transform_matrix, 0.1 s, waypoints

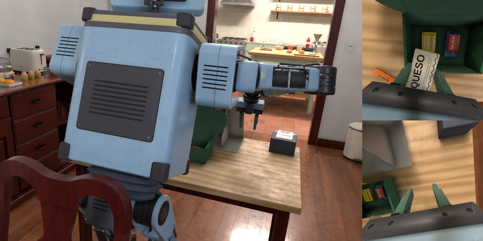R 456 -296 175, 17 1 -98, 3 -100 0, 49. L 358 38 112, 14 -1 -99, -17 -99 -2, 54. Base. Camera -888 -442 619, 90 31 -32, 34 -94 5
right matrix: 0.984 0.029 0.174 0.456 0.029 -1.000 0.008 -0.296 0.174 -0.002 -0.985 0.175; gripper: 0.049
left matrix: 0.975 -0.171 0.138 0.358 -0.172 -0.985 -0.007 0.038 0.137 -0.017 -0.990 0.112; gripper: 0.054
base: 0.000 0.000 0.000

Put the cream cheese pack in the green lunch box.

right matrix: 0.985 0.027 0.169 0.455 0.026 -1.000 0.012 -0.296 0.170 -0.007 -0.985 0.174
left matrix: 0.986 -0.019 0.164 0.409 -0.020 -1.000 0.003 0.022 0.164 -0.006 -0.986 0.112; gripper: 0.047
